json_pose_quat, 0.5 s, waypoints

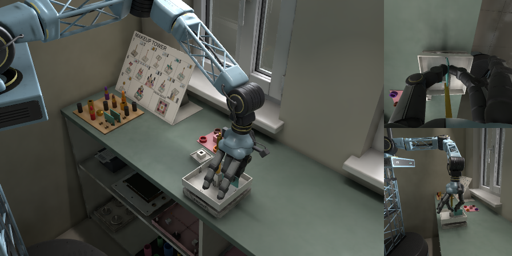R 674 -241 132, -8 -3 -100, -93 -36 8, 0, tips 0 -11 175, 30 99 175, 0 9 177, -30 99 175. Base. Camera 165 -1034 1009, 33 73 -59, 91 -41 0
{"arm": {"position": [0.674, -0.241, 0.132], "rotation": [0.035, 0.823, -0.566, -0.023], "gripper": 0.000, "thumb": [0.000, -0.011, 0.175], "index": [0.030, 0.099, 0.175], "middle": [0.000, 0.009, 0.177], "ring": [-0.030, 0.099, 0.175]}, "base": [0.000, 0.000, 0.000]}

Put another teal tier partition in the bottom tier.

{"arm": {"position": [0.672, -0.234, 0.111], "rotation": [0.041, 0.823, -0.566, -0.031], "thumb": [0.000, 0.006, 0.167], "middle": [0.000, -0.018, 0.162]}}
